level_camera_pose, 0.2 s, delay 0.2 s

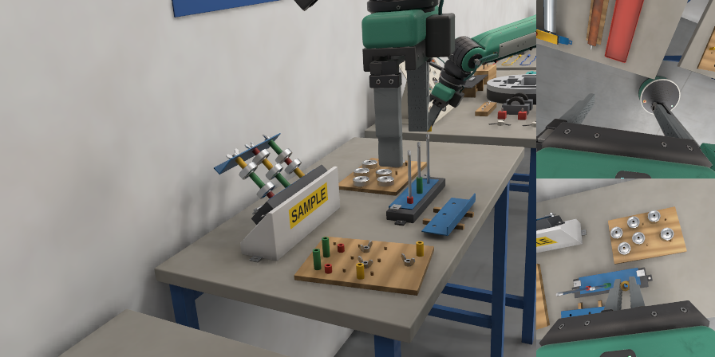R 396 409 1534, -40 89 24, 53 0 85, 14. L 121 158 557, 0 100 0, 43 0 90, 110. Base. Camera 611, -3 32 95, 99 10 0
R599602634460589524553500585014 L530540389500600500543500590110 B500500500

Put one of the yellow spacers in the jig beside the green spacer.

R598607634460589525553500585000 L530539389500600500543500590110
